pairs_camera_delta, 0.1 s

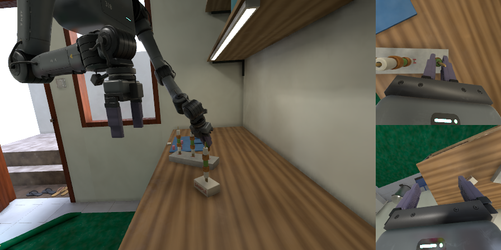R -158 7 459, 6 98 21, 19 -22 96, 94. L 97 88 853, 36 74 56, 78 9 -62, 17. Base. Camera 394, -6 -98 -21

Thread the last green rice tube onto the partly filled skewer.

R: position x=+0 y=+0 z=+0 | L: position x=+0 y=+0 z=+0 grip=-2
